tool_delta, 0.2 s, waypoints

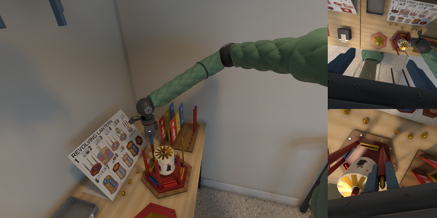R -117 532 625, 0 100 0, -16 0 99, 14. L -267 -36 361, 0 100 0, 39 0 92, 110. Base. Camera 710, -5 48 88, 100 9 0

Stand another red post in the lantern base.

R500500501500500500516 L500500500500500500500 B500500500
